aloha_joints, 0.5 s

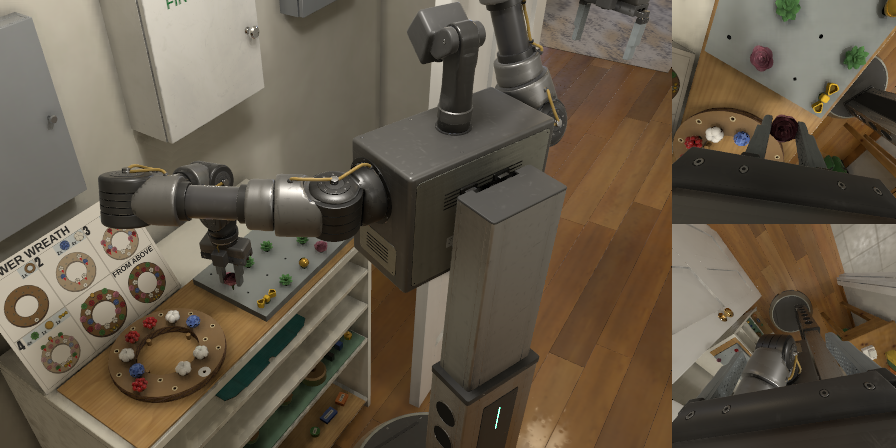R joints 158 -14 33 119 77 93 -161, 30 -372 1486, 2 11 -99, -100 -7 -3, 110. L joints 96 57 -119 127 -68 -11 107, 384 362 962, 0 0 -100, -77 -64 0, 33. Torso joints 840. Base. Camera -736 764 2031, 67 -42 -62, -55 -83 -3
[1.678, 0.993, -2.075, 2.214, -1.195, -0.194, 1.860, 0.30, 2.759, -0.241, 0.583, 2.085, 1.344, 1.628, -2.811, 1.00, 0.840, 0.000, 0.000, 0.000]

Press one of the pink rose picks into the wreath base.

[1.712, 1.373, -2.079, 2.175, -1.246, -0.183, 1.457, 0.00, 2.759, -0.241, 0.581, 2.084, 1.344, 1.628, -2.813, 1.00, 0.840, 0.000, 0.000, 0.000]
